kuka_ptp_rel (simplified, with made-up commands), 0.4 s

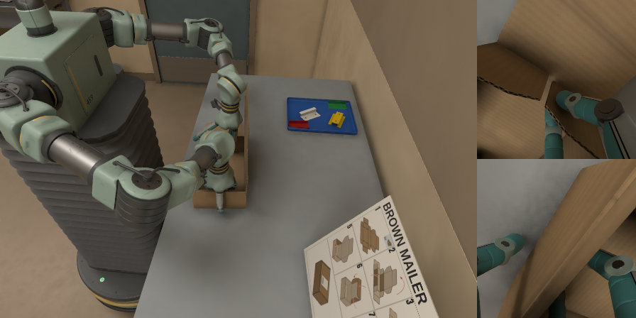R joints 81 29 -105 102 -126 84 134, 468 -115 23, 0 4 -100, -12 99 4, 41, tips 0 -46 146, 16 12 148, -17 11 148. L joints 78 30 -95 101 -128 99 115, 458 117 53, -9 -2 -100, 29 96 -4, 70, tips 0 8 146, 99 -56 125, -3 -6 145. Torso joints 384. Base. Camera 582 -693 802, -7 70 -72, 99 10 0

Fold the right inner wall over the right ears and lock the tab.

R: PTP_REL {A1 -0.36, A2 0.74, A3 0.52, A4 -0.34, A5 0.84, A6 -0.73, A7 -1.09}
R: GRIP(25.7)
R: SET_index({index_x -3.9, index_y -2.7, index_z -0.2})
L: PTP_REL {A1 -0.01, A2 -0.04, A3 0.00, A4 -0.12, A5 0.04, A6 -0.01, A7 -0.08}
L: GRIP(53.5)
L: SET_thumb({thumb_x 0.0, thumb_y -7.3, thumb_z -4.5})
L: SET_index({index_x -2.6, index_y 1.1, index_z 1.9})
